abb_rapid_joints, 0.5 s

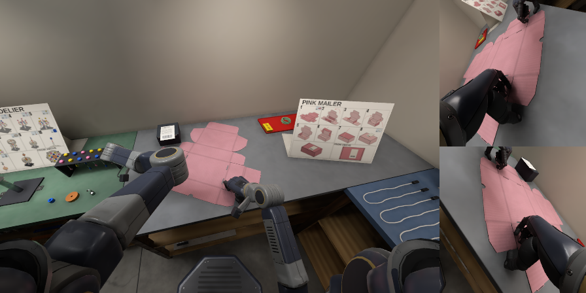R joints 32 -8 -44 113 14 -71 -28, 398 -57 799, 6 5 -100, 79 61 8, 23, tips 15 20 108, 17 73 108, 6 44 74, -10 40 66, -21 39 60. L joints -10 69 101 68 -45 -103 -135, 500 277 799, 3 -7 -100, -30 95 -8, 23, tips 15 -20 107, 17 -73 108, 6 -44 74, -10 -40 66, -21 -39 59. Torso joints 563. Base. Head 0 47. Camera 112 0 1424, 68 0 -73, 0 -100 0
T_ROB_R: MoveAbsJ [32.2,-7.6,-43.8,113.2,13.9,-70.6,-28.2], vmax, fine, tool0;
T_ROB_R: g_MoveTo 23.4;
T_ROB_R: Set_thumb [15.2,19.9,107.5];
T_ROB_R: Set_index [16.7,73.0,108.0];
T_ROB_R: Set_middle [6.1,43.6,73.9];
T_ROB_R: Set_ring [-9.7,40.4,66.0];
T_ROB_R: Set_little [-21.2,39.0,59.6];
T_ROB_L: MoveAbsJ [-10.2,69.3,100.7,67.8,-44.7,-102.7,-135.4], vmax, fine, tool0;
T_ROB_L: g_MoveTo 23.1;
T_ROB_L: Set_thumb [15.2,-20.0,107.5];
T_ROB_L: Set_index [16.6,-72.6,107.6];
T_ROB_L: Set_middle [6.0,-43.6,74.2];
T_ROB_L: Set_ring [-9.7,-40.0,65.7];
T_ROB_L: Set_little [-21.4,-39.0,59.5];
Set_torso [562.8];
Set_base [0.0,0.0,0.0];
Set_head [0.0,47.0];

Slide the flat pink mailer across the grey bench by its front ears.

T_ROB_R: MoveAbsJ [33.5,-5.9,-41.3,114.0,18.6,-74.1,-33.2], vmax, fine, tool0;
T_ROB_R: g_MoveTo 19.8;
T_ROB_R: Set_thumb [17.7,22.6,105.8];
T_ROB_R: Set_index [16.6,72.7,107.7];
T_ROB_R: Set_middle [5.7,43.6,74.0];
T_ROB_R: Set_ring [-9.8,40.0,65.9];
T_ROB_R: Set_little [-21.4,39.0,59.0];
T_ROB_L: MoveAbsJ [-16.0,69.8,102.2,76.0,-43.2,-103.6,-135.1], vmax, fine, tool0;
T_ROB_L: g_MoveTo 21.1;
T_ROB_L: Set_thumb [18.4,-22.5,105.4];
T_ROB_L: Set_index [16.4,-72.5,107.8];
T_ROB_L: Set_middle [6.0,-43.7,74.7];
T_ROB_L: Set_ring [-9.7,-40.2,66.2];
T_ROB_L: Set_little [-21.1,-39.0,59.8];
Set_base [-0.1,0.0,0.0];
Set_head [-0.1,47.0];
